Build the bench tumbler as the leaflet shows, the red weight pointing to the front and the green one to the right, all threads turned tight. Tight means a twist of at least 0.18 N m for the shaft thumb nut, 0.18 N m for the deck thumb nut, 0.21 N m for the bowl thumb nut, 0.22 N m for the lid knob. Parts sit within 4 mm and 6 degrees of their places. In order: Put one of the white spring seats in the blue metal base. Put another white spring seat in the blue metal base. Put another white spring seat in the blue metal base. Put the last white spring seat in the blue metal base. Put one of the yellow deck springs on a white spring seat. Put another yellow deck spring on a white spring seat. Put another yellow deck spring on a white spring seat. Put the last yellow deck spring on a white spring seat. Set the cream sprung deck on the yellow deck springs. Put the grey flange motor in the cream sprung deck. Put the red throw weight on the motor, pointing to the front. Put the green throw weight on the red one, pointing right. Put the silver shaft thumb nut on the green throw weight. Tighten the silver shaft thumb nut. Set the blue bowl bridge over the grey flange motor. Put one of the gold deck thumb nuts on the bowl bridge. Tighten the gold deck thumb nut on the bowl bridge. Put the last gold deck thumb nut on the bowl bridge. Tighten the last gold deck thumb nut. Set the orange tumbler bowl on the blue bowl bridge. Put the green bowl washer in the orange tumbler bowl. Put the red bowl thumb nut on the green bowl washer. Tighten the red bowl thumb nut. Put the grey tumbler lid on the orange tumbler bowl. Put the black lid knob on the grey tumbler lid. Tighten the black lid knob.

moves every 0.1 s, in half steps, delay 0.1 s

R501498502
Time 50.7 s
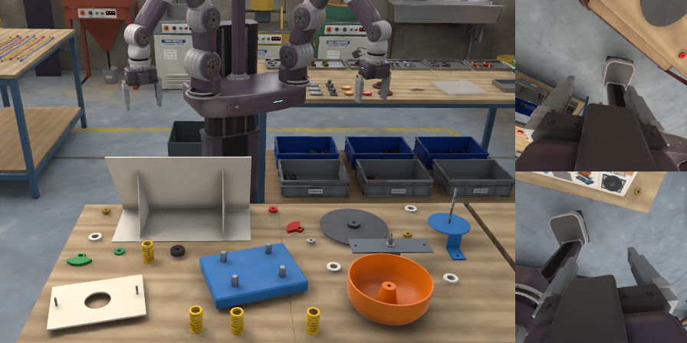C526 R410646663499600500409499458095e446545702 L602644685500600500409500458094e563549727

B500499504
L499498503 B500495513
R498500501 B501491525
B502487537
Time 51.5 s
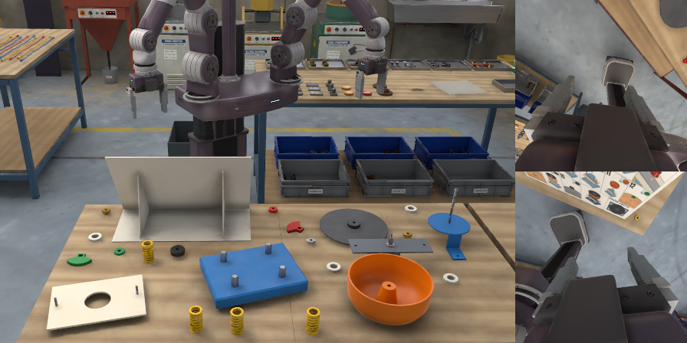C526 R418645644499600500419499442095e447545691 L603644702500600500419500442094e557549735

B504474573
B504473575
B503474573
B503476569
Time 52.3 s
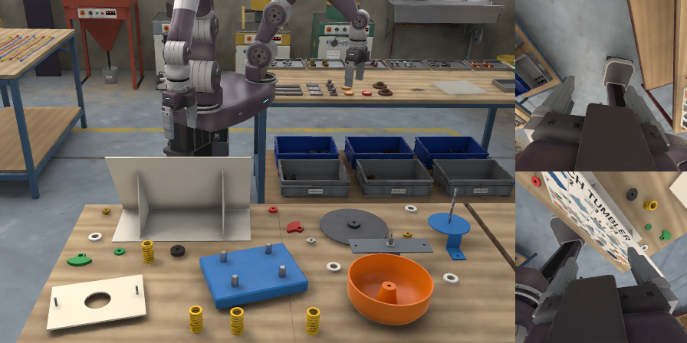C526 R449646609499600500449499414095e456545664 L595644737501600500449500414094e539549749

B501492523
B500497510
hold
hold
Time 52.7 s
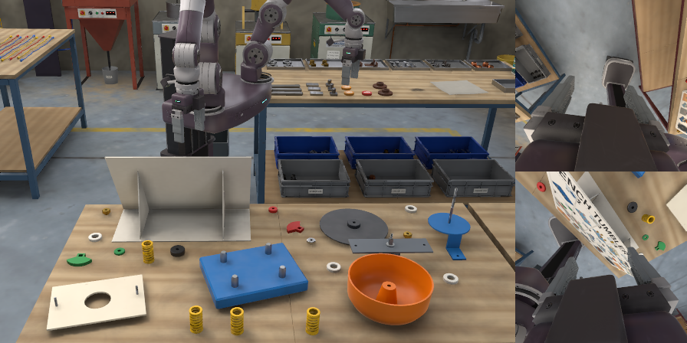C526 R454646605499600500454499411095e459545659 L593644741501600500454500411094e536549750

hold
hold
hold
R472504497
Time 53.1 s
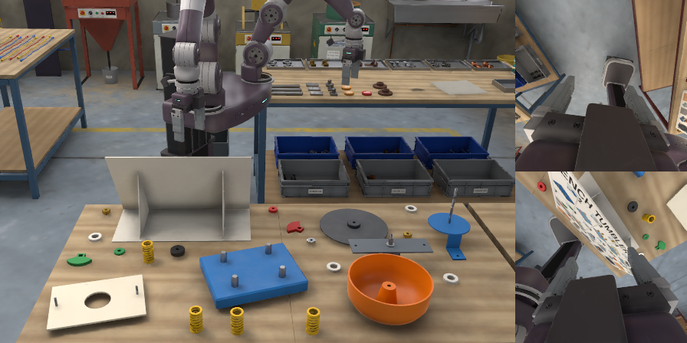C526 R454646606499600499454499411095e459545660 L593644742501600500454500411094e536549750

R442508494501500497466
R417510493502498496500
R402512491501498497500
R396516490501498497500
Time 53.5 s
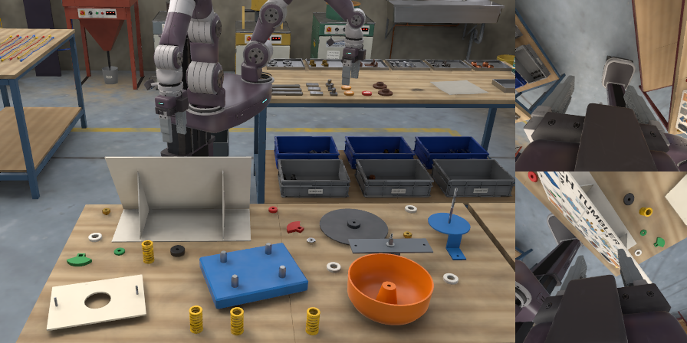C526 R441647605502600501455501411061e456546655 L593644742501600500454500411094e536549750

R394518489
R394518489500498500500
R395518491499498498500
R396518490499498498500
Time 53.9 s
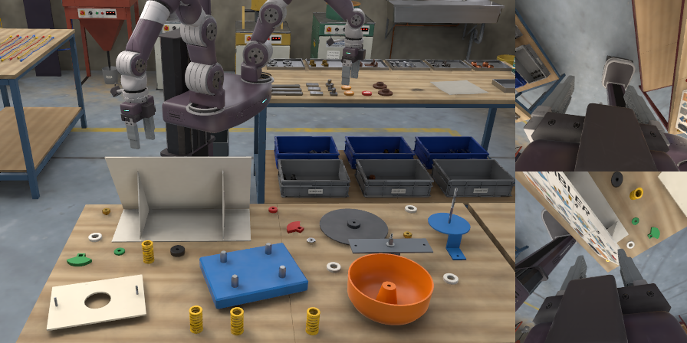C526 R418652602505600501456503410061e445550647 L593644741501600500454500411094e536549750

R396520490
R398524489497498502500
R402532487496496500500
R411546483493496500500
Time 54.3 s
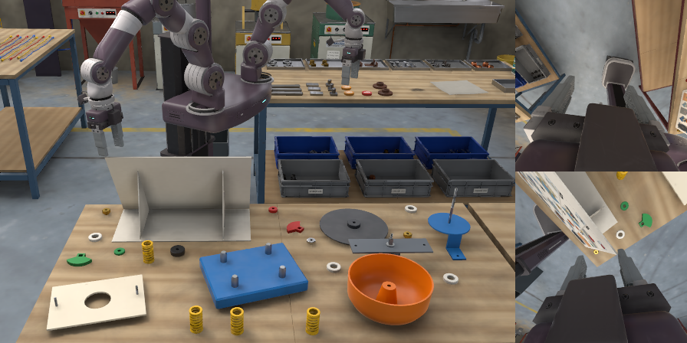C526 R395657599506600500458503409061e431557640 L593644741501600500454500411094e536549750

R421558479493496500500
R441566478493496497500
R460572478492496495500
R474580478493496493500
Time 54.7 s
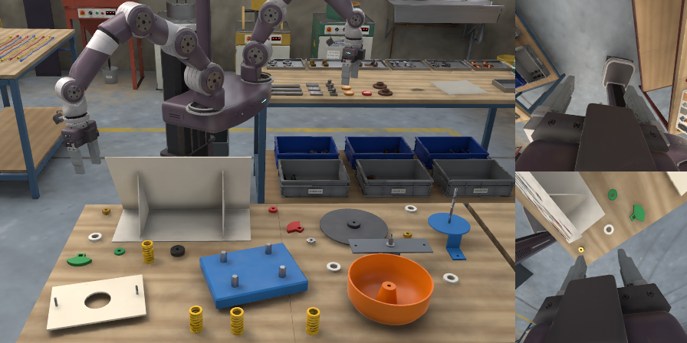C526 R380670595510599496460501408061e417569633 L592644741501600500454500411094e536549750

R486590478493494488500
R496596479493494485500
R503598479493496485500
R511586484494498487500
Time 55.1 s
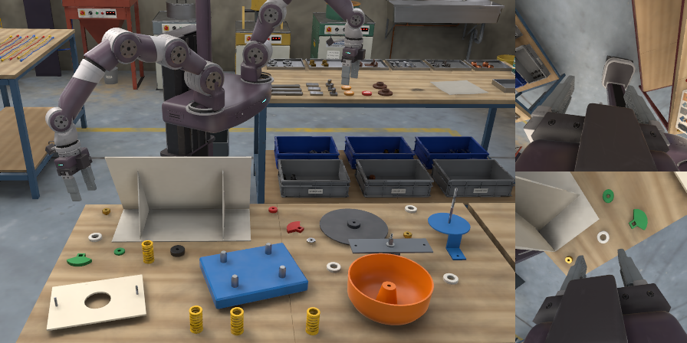C526 R377691590520598493464501407061e406587627 L592644741501600500454500411094e536549750

R519572488495498489500
R523558492496500493500
R527548495496500498500
R519534497497500499500
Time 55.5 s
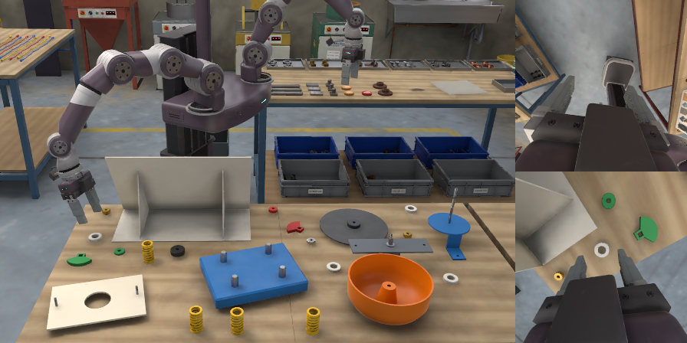C526 R381706587528596490465501406061e402602624 L592644741501600500454500411094e536549750

R512522500497500499500
R504514500
R503508501
R503502501
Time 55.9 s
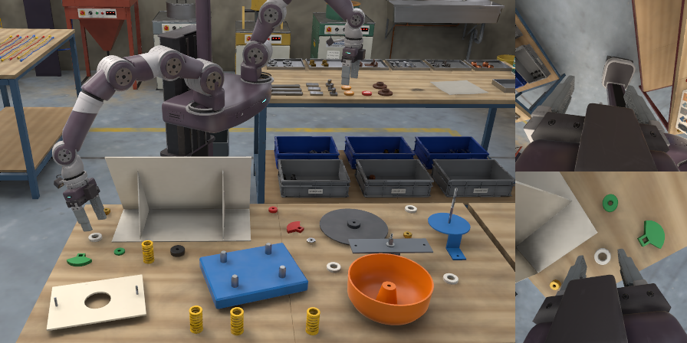C526 R383711586528595489465500406061e402605623 L592644741501600500454500411094e536549750

hold
hold
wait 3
R502496503
hold
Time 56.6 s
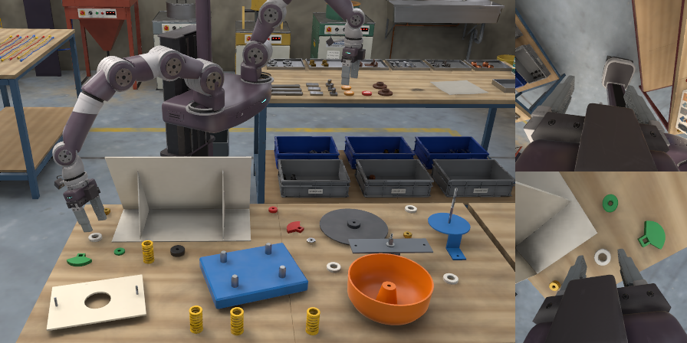C526 R383712586528595489465500406061e402606622 L592644741501600500454500411094e536549750

hold
hold
R499522503
R499544503
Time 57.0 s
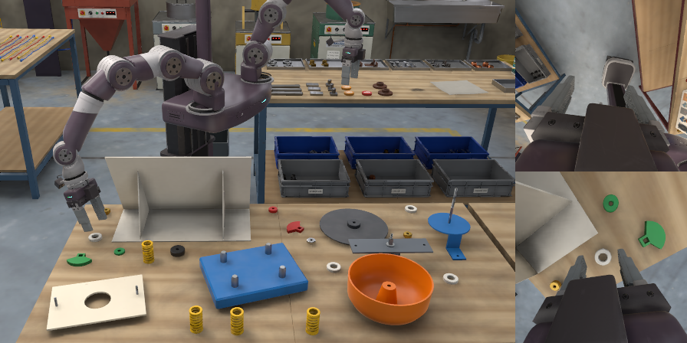C526 R383711586528595489465500406061e402605622 L592644741501600500454500411094e536549750

R501542502
R501528502
R501518502
R502510503
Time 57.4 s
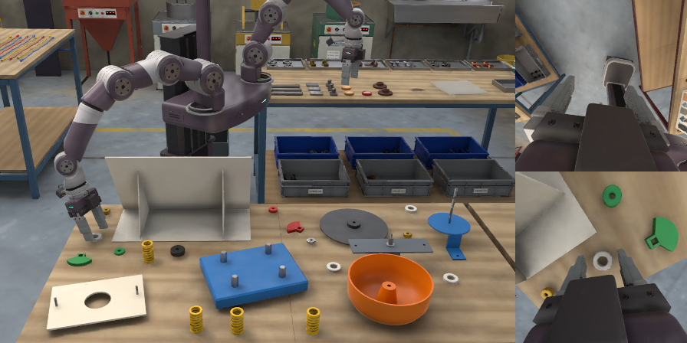C526 R383720586529595489466500406061e401613622 L592644741501600500454500411094e536549750

R501504502
hold
hold
hold
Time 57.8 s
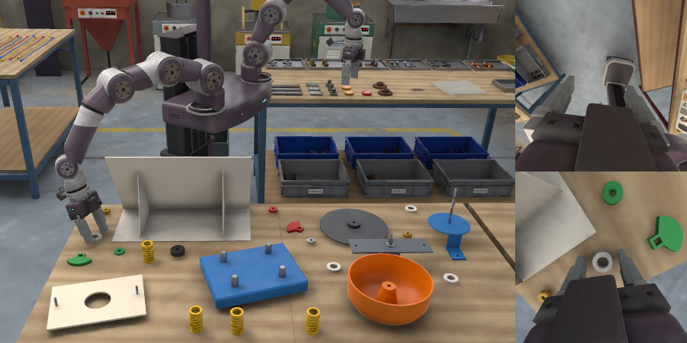C526 R383722586528595489465500406061e401615622 L592644741501600500454500411094e536549750

R501498502500500500460
R501496502500500500460
R501496502498500501460
R501498502498500501490
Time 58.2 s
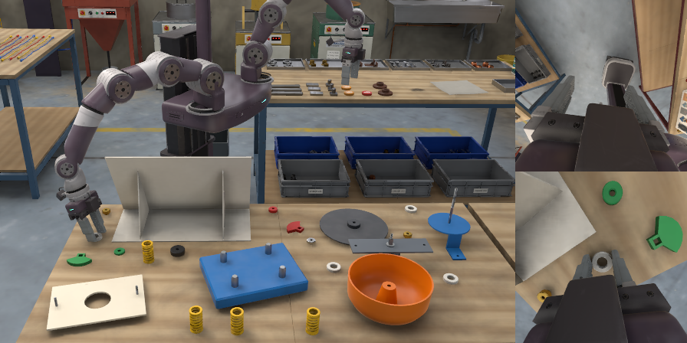C526 R383722586528595489465499406039e401615622 L592644741501600500454500411094e536549750

R501494502500500500490
R496472498498500501490
R489446490496500505500
R478426476491500508500
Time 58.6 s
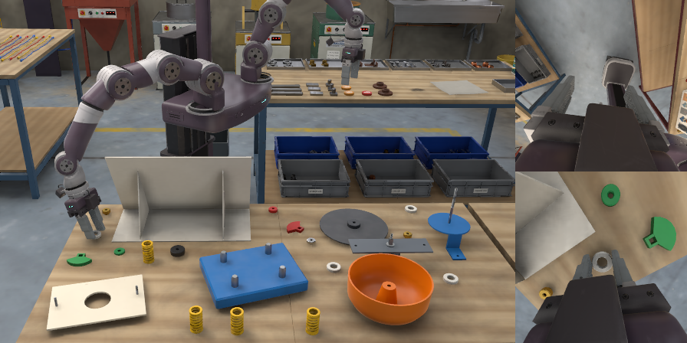C526 R382718586527595488465498406039e401612622 L592644741501600500454500411094e536549750

R466420462489500512500
R464430461487500513500
R467448467488500510500
R474466474489500509500
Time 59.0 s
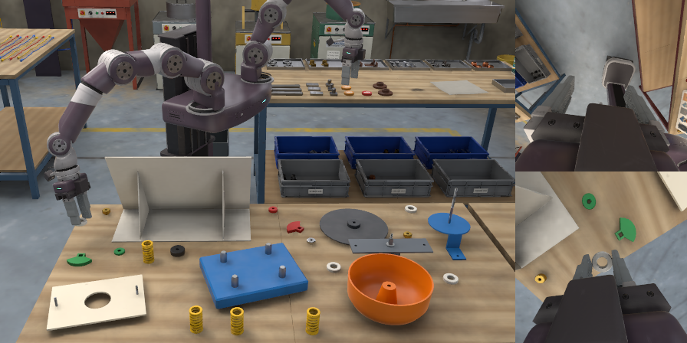C526 R375702578519596479466487407039e403601623 L592644741501600500454500411094e536549750

R483480480493500507500
R492490491
R499496498498500501500
hold
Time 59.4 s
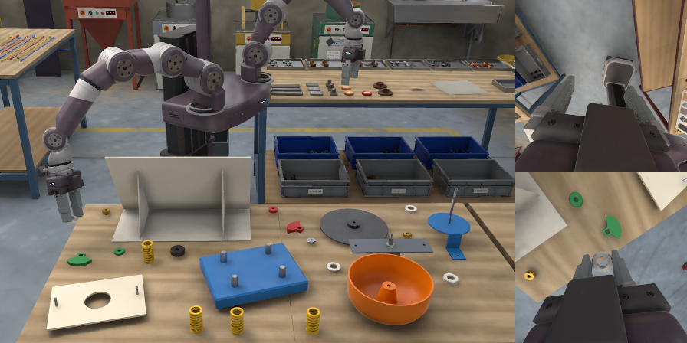C526 R372699574515596475467481408039e403600623 L592644741501600500454500411094e536549750

hold
B501500501
B505500510
B514501527
B523502544
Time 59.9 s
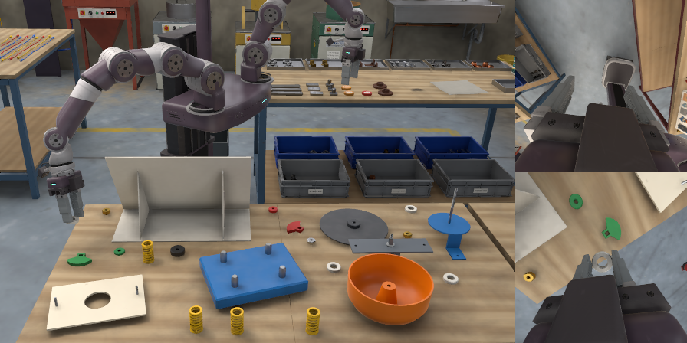C526 R374699573516596475468481407039e405600622 L592644743501600500455500411094e536549751

B529502554
B531502558
B529502556
B524502547
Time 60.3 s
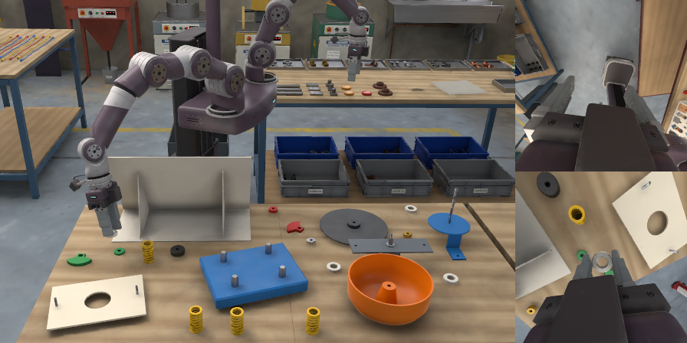C526 R410699555519596478483481403039e433599609 L600645757500600500470500405094e542549757

B516501531
B508500515
B506497512
B514492526
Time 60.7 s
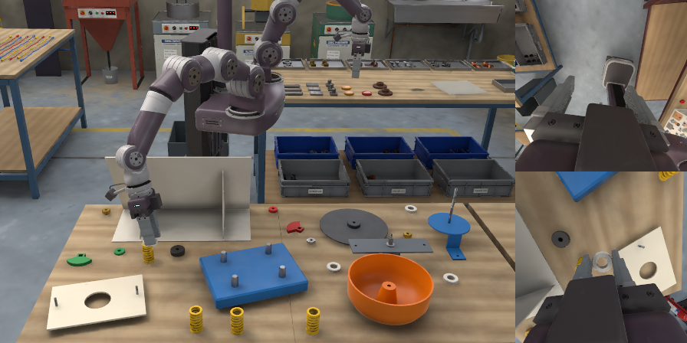C526 R434698547521596480493481402039e451599603 L603645768500600500480500402094e544549761

B524487543
B531483554
B534482557
B532483555
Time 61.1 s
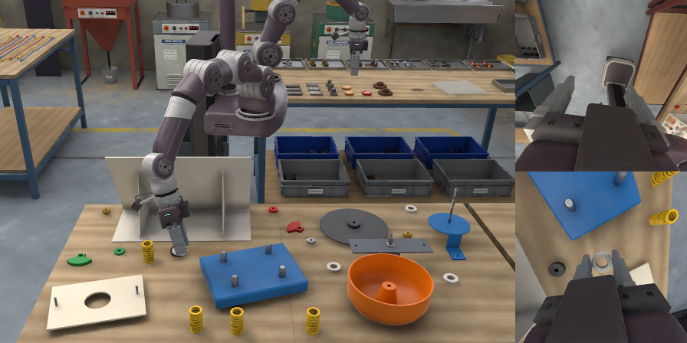C526 R461699535524596482504481402039e473599592 L602644774501600500491500400094e547549760

B526487545
B516491530
hold
hold
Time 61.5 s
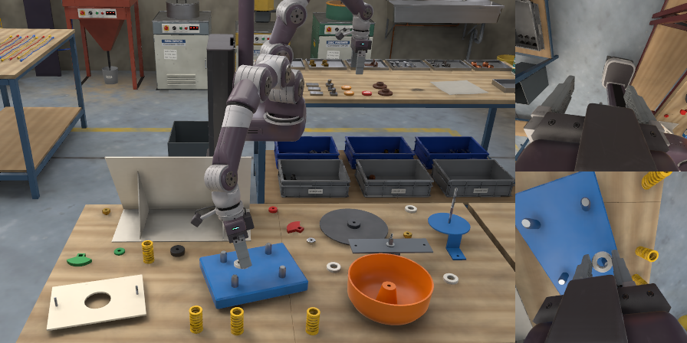C526 R498699525525596486518481403039e500599583 L605645780500600500505500400094e550549760

R494498502
hold
hold
hold
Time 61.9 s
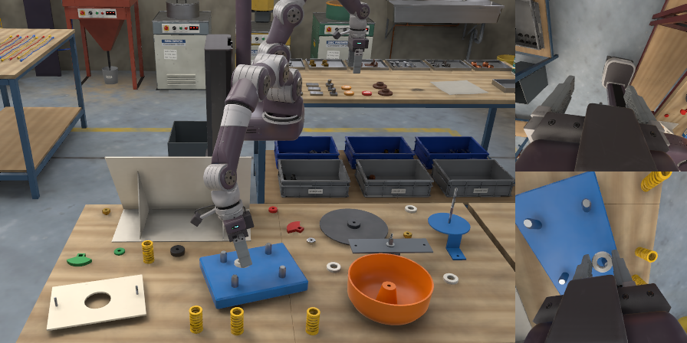C526 R496699526526596486518481403039e500599583 L603644781501600500505500400094e550549760

hold
hold
hold
hold
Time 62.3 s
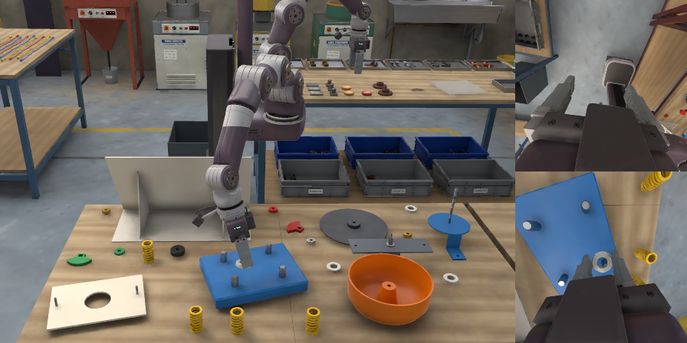C526 R497699525525596486518481403039e500599583 L604644781501600500505500400094e550549760

R496496498503516498500
R494494494507534496500
R490494492508548495500
R487494491509558492500
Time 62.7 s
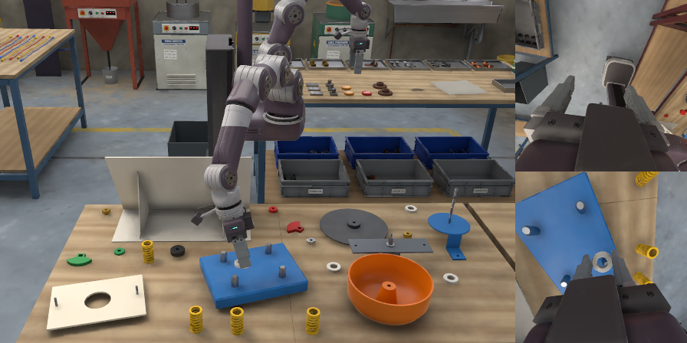C526 R496698524525596485505483402039e500600583 L604644781501600500505500400094e550549760

R486496490511562491500
R485498488511560491500
R488500489509554492500
R492502491507546493500
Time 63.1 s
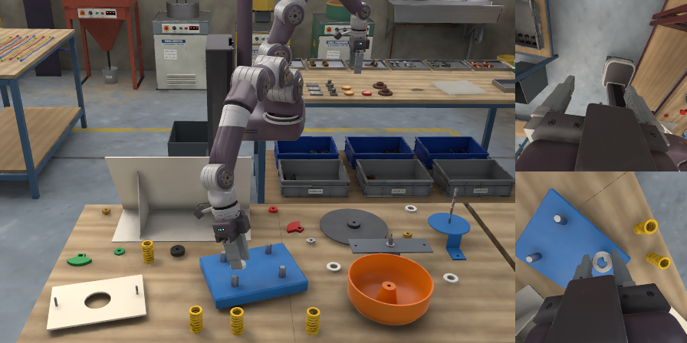C526 R493698522524595481460492409039e498600583 L603644781501600500505500400094e550549760

R494502494504532495500
R496500498502520496500
R497500499502512499500
R498500501502508499500
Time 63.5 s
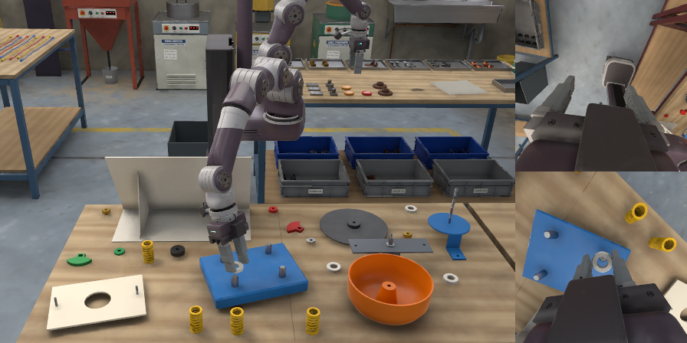C526 R492699520523595479437498422039e498602583 L603644781501600500505500400094e550549760

hold
hold
hold
R500516500500502500500
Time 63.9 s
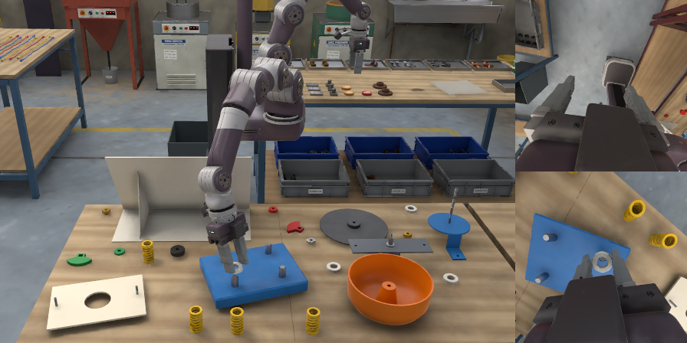C526 R492699520523595479434499425039e498602583 L603644781501600500505500400094e550549760

R500532500
R500536500500502500500
R499532503
R499528503
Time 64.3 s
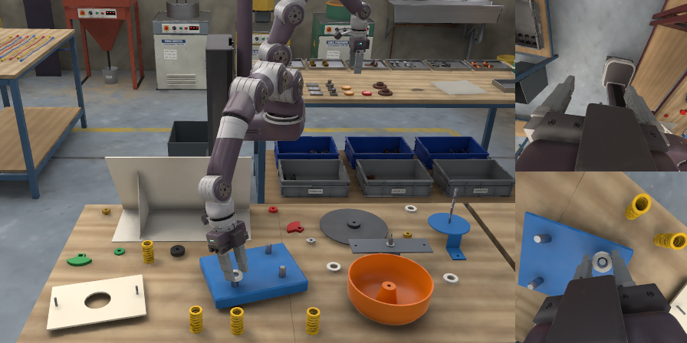C526 R491706519523595479433500426039e497607582 L603644781501600500505500400094e550549760

R499524503
R501520502
R501512502
R501506502
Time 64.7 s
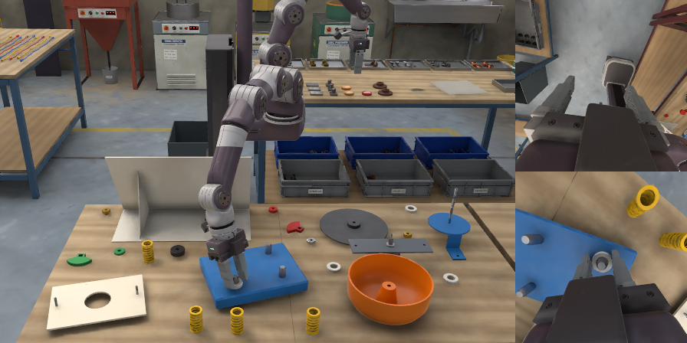C526 R491711519523595479433500426039e497612581 L603644781501600500505500400094e550549760

hold
hold
hold
R501500502500500500512
hold
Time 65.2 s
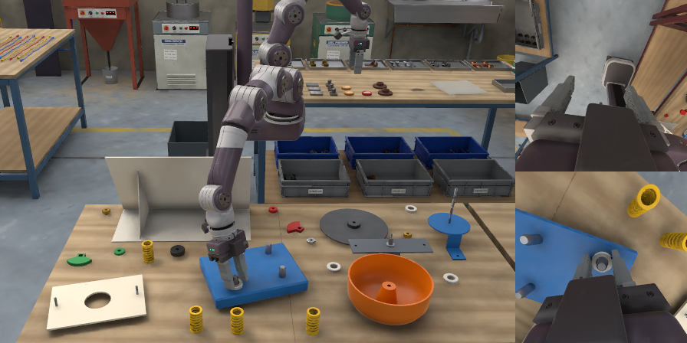C526 R491712519523595479433500426039e497613581 L603644781501600500505500400094e550549760

hold
hold
R499482503
R500456504
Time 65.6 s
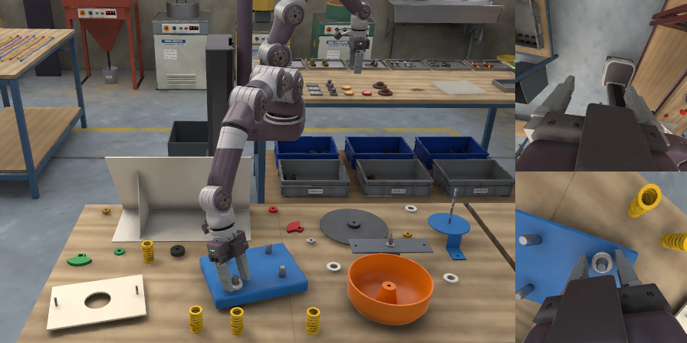C526 R492712519523595479433500426051e497613581 L603644781501600500505500400094e550549760

R509444511
R522446519503500501500
R541456535507500500509
R564470552511502498500
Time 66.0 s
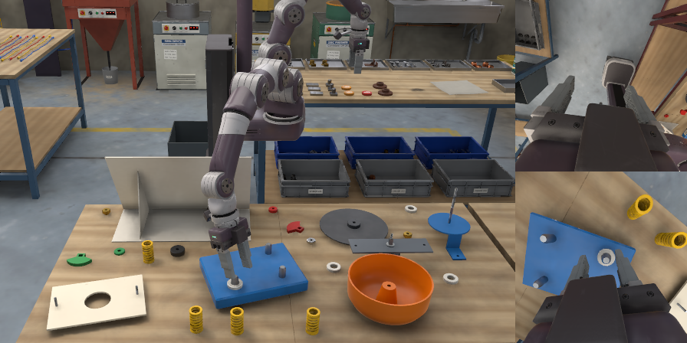C526 R494702521522595479433500426051e499602583 L603644781501600500505500400094e550549760

R578482564512502500500
R582486569512502500500
R581488572512502500500
R581490572513502501500
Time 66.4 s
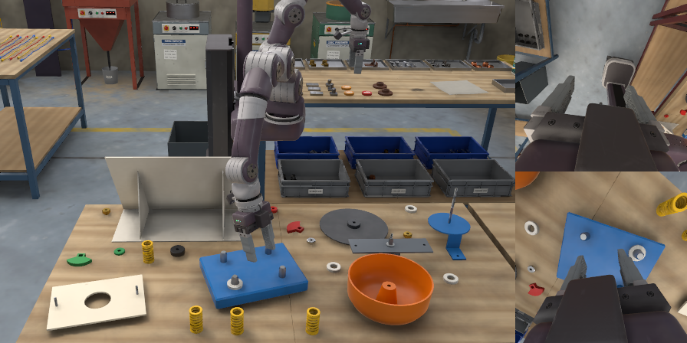C526 R509697534522596486432505427060e508590586 L604644781501600500505500400094e550549760

R583492571511502502500
R583492571511502502500
R581492572511502502500
R580494570508502502500
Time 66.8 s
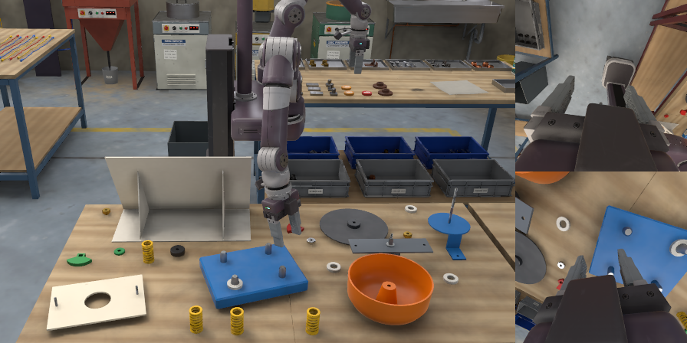C526 R528696549520598493430509429060e519581590 L604644781501600501505500400094e550549760

R582496569508502502500
R580496570508502505500
R582498569508502505500
R581500567508502505500
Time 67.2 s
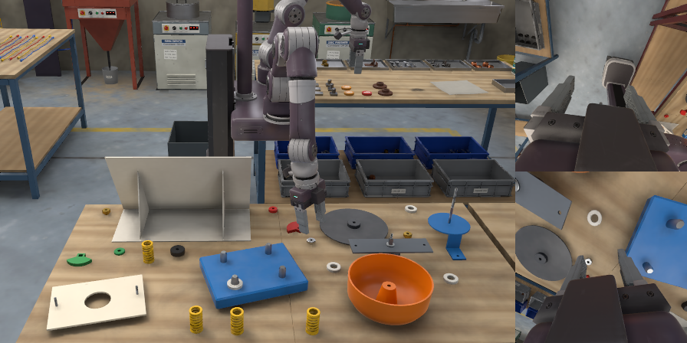C526 R546695564517599498429511431060e532576595 L604644781501600500505500400094e550549760

R579500568505502504500
R579500568505502504500
R580502566505502504500
R580504566503502505500
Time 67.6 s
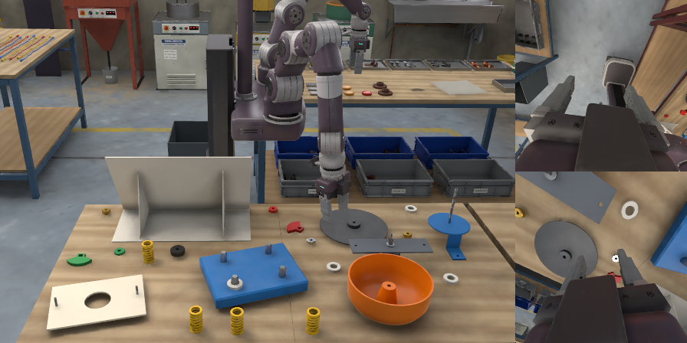C526 R564695579513599501427510433060e547574600 L604644781501600500505500400094e550549760

R580504566502502503500
R580506566502502503500
R580506566502502503500
R581508565502502503500
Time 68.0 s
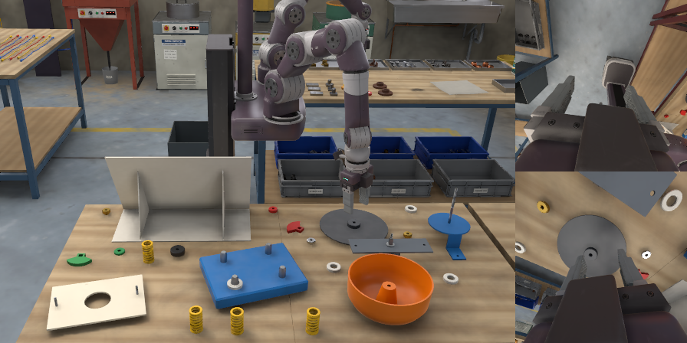C526 R581697593509600503425508434060e563574608 L604644781501600500505500400094e550549760

R580510563500502504500
R581510565
R581510565499502503500
R580512566
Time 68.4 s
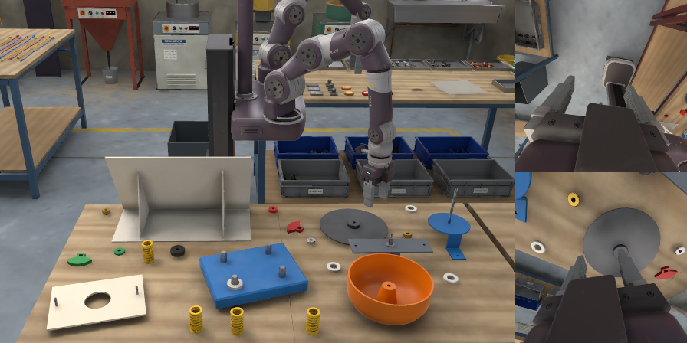C526 R599699607505600502424505435060e578576618 L604644781501600500505500400094e550549760

R581514565499502503500
R581516565
R581518565498500501500
R580518566498500501500
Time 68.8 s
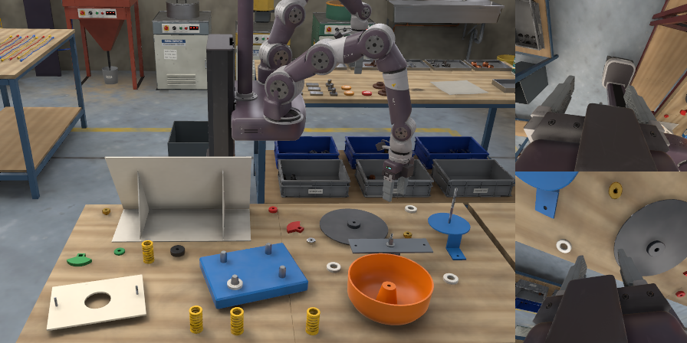C526 R617703621502600501423502436060e589582631 L604644781501600500505500400094e550549760

R570520558500502500500
R555526546499502498500
R538526530
R520520516
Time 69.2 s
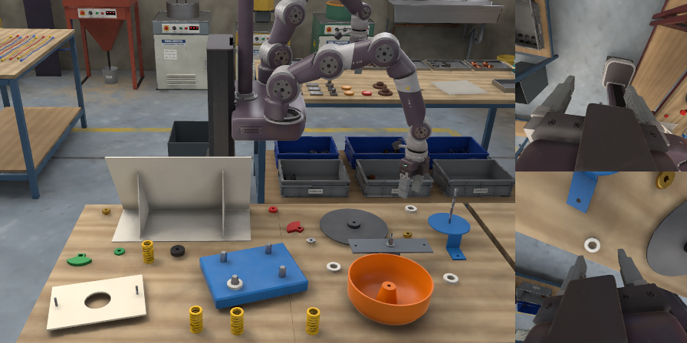C526 R633708634500600500423500437060e597591641 L604645781501600500505500400094e550549760

R507514507
R504508502
R501506502500500500500
hold
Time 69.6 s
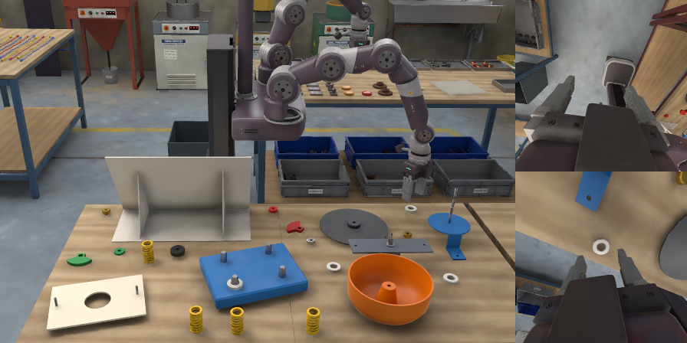C526 R636711636501600500423500437060e599595642 L604644781501600500505500400094e550548760

hold
hold
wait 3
R496498498
hold
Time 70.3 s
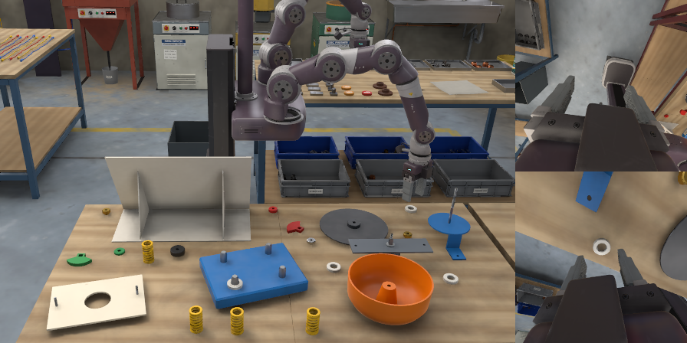C526 R636712636501600500423500437060e599596642 L604644781501600500505500400094e550549760

hold
hold
R498522497
R498546494
R500546496
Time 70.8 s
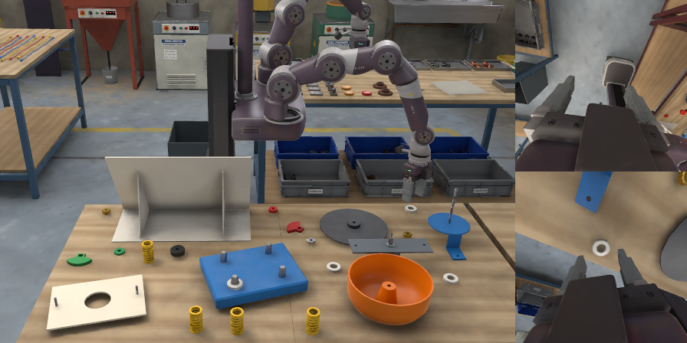C526 R636714636501600500423500437060e599597642 L604644781501600500505500400094e550549760

R499532498
R497520502
R497512502
R497506499
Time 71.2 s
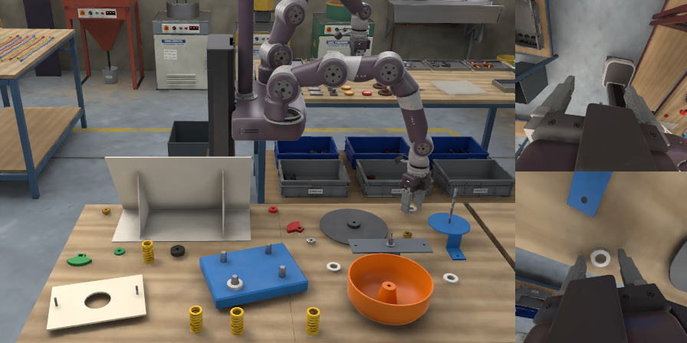C526 R636722635501600500423500437060e601604641 L604644781501600500505500400094e550549760

hold
hold
R498498501
hold
hold
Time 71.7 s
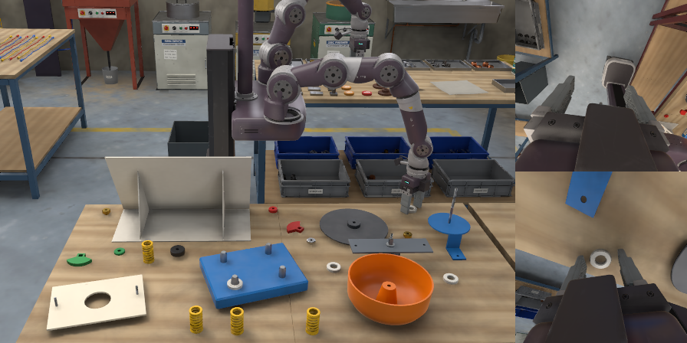C526 R636723635501600500423500437060e601605641 L604644781501600500505500400094e550549760

R497498499500500500460
R497498499500500500460
R498498501500500500460
R498498501500500500490
R495486496500500500490
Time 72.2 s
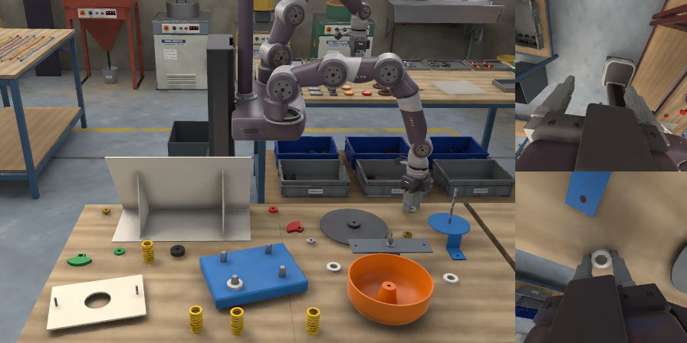C526 R636723635501600500423500437039e601605641 L604644781501600500505500400094e550549760

R486466490500500500490
R470456474
R448456455500502500500
R434460440
